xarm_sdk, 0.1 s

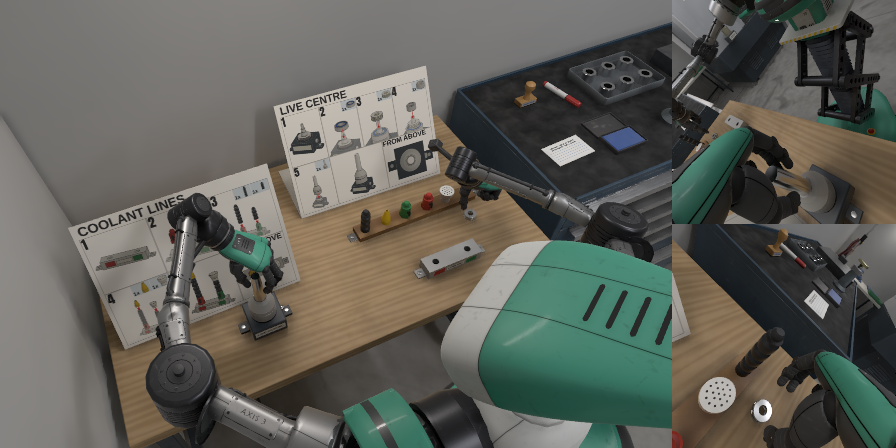R 563 -344 927, -1 0 -100, 18 -98 0, 49, tips 15 15 125, 24 78 125, 6 79 125, -10 41 66, -21 39 60. L 500 252 1014, 0 0 -100, 55 84 0, 27, tips 15 -26 124, 23 -68 125, 6 -68 125, -10 -40 66, -21 -39 60. Base. Camera -101 337 1932, 57 -25 -78, -42 -91 -1
right.set_servo_cartesian([562.7, -343.7, 926.7, -179.8, 0.4, 10.1])
right.set_gripper_position(432)
right.move_thumb(14.9, 14.8, 124.5)
right.move_index(23.6, 78.4, 125.1)
right.move_middle(6.0, 79.0, 125.0)
right.move_ring(-9.7, 40.6, 66.2)
right.move_little(-21.5, 39.0, 59.9)
left.set_servo_cartesian([499.8, 251.9, 1013.9, 179.9, -0.2, 146.8])
left.set_gripper_position(238)
left.move_thumb(15.1, -26.0, 124.0)
left.move_index(23.2, -68.1, 125.4)
left.move_middle(6.0, -67.7, 125.1)
left.move_ring(-10.1, -40.0, 66.0)
left.move_little(-21.2, -38.8, 59.8)
base.move(0.0, 0.0, 0.0)

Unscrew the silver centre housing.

right.set_servo_cartesian([562.9, -343.7, 926.6, -179.7, 0.4, 10.1])
right.set_gripper_position(430)
right.move_thumb(15.4, 15.3, 124.2)
right.move_index(23.7, 78.3, 125.2)
right.move_middle(6.0, 78.5, 125.2)
right.move_ring(-9.7, 40.8, 66.3)
right.move_little(-20.5, 39.0, 59.9)
left.set_servo_cartesian([499.9, 251.8, 1014.1, 179.8, -0.4, 147.0])
left.set_gripper_position(201)
left.move_thumb(15.1, -29.0, 124.0)
left.move_index(23.2, -64.0, 125.4)
left.move_middle(6.0, -64.7, 125.1)
left.move_ring(-10.2, -40.0, 65.8)
left.move_little(-20.9, -38.7, 59.9)
